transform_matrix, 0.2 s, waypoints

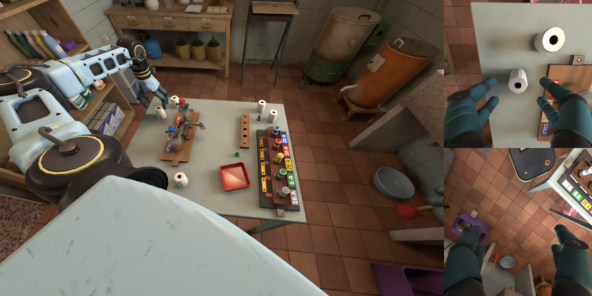R 388 -320 255, 0 0 -100, 38 93 0, 112, tips 19 -66 131, 19 66 131, -19 66 131, -19 -66 131. L 380 597 83, -1 0 -100, 50 -87 0, 66, tips 19 41 131, 19 -41 131, -19 -41 131, -19 41 131. Base. Head 35 57. Camera 110 41 543, 44 31 -84, 57 -82 0
right matrix: -0.926 0.376 -0.001 0.388 0.376 0.926 -0.002 -0.320 0.000 -0.003 -1.000 0.255; gripper: 0.112; thumb: 0.019 -0.066 0.131; index: 0.019 0.066 0.131; middle: -0.019 0.066 0.131; ring: -0.019 -0.066 0.131
left matrix: 0.866 0.500 -0.005 0.380 0.500 -0.866 0.002 0.597 -0.003 -0.004 -1.000 0.083; gripper: 0.066; thumb: 0.019 0.041 0.131; index: 0.019 -0.041 0.131; middle: -0.019 -0.041 0.131; ring: -0.019 0.041 0.131
base: 0.000 0.000 0.000
head: 0.610 0.995

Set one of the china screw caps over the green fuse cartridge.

right matrix: -0.926 0.377 -0.002 0.388 0.377 0.926 -0.001 -0.320 0.001 -0.002 -1.000 0.255
left matrix: 0.866 0.500 -0.005 0.379 0.500 -0.866 0.002 0.597 -0.003 -0.005 -1.000 0.079; gripper: 0.058; thumb: 0.019 0.035 0.131; index: 0.019 -0.035 0.131; middle: -0.019 -0.035 0.131; ring: -0.019 0.035 0.131
